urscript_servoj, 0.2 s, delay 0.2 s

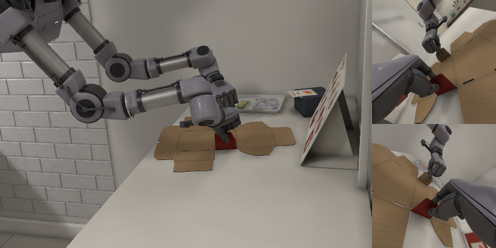R joints 30 -1 70 54 -76 -81, 611 -90 43, 25 32 -91, 21 90 37, 0, tips 15 40 125, 21 52 126, 5 44 65, -12 41 58, -27 39 53. L joints 30 -1 70 54 -76 -81, 611 87 44, 25 -32 -91, -21 90 -38, 0, tips 14 -41 124, 21 -53 125, 5 -44 65, -12 -41 58, -27 -39 53. Torso joints 477. Base. Camera 616 -1468 588, -9 94 -34, 99 6 -8
servoj([0.5164, -0.0173, 1.2176, 0.9492, -1.3226, -1.4089]) # right
rq_move(255) # right
set_thumb([0.015, 0.040, 0.125]) # right
set_index([0.021, 0.052, 0.126]) # right
set_middle([0.005, 0.044, 0.065]) # right
set_ring([-0.012, 0.041, 0.058]) # right
set_little([-0.027, 0.039, 0.053]) # right
servoj([0.5160, -0.0211, 1.2193, 0.9473, -1.3217, -1.4071]) # left
rq_move(255) # left
set_thumb([0.014, -0.041, 0.124]) # left
set_index([0.021, -0.053, 0.125]) # left
set_middle([0.005, -0.044, 0.065]) # left
set_ring([-0.012, -0.041, 0.058]) # left
set_little([-0.027, -0.039, 0.053]) # left
set_torso([0.477])
set_base([0.000, 0.000, 0.0000])

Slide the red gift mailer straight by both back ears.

servoj([0.5156, -0.0153, 1.2178, 0.9513, -1.3234, -1.4102]) # right
set_thumb([0.016, 0.049, 0.122]) # right
set_index([0.020, 0.045, 0.123]) # right
set_middle([0.005, 0.045, 0.064]) # right
set_ring([-0.011, 0.041, 0.058]) # right
servoj([0.5149, -0.0228, 1.2194, 0.9497, -1.3207, -1.4076]) # left
set_thumb([0.016, -0.048, 0.122]) # left
set_index([0.020, -0.047, 0.123]) # left
set_middle([0.005, -0.045, 0.064]) # left
set_ring([-0.011, -0.041, 0.059]) # left
set_base([0.003, 0.076, -0.1822])
